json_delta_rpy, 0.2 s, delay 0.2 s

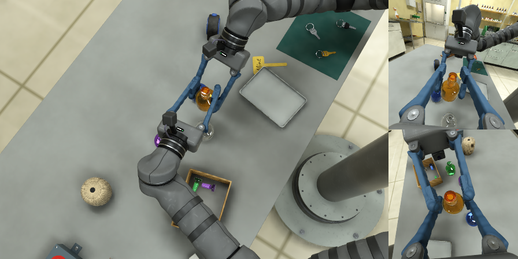R 573 91 145, 18 69 -70, 97 -26 0, 53. L 572 82 204, -9 -98 -17, -100 9 0, 39. Camera 437 411 1020, 15 -26 -96, -94 -35 -5

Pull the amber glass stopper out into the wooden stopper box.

{"right": {"grip": 0.35}, "left": {"position": {"x": 0.0, "y": -0.5, "z": 0.4}, "grip": 0.00}}
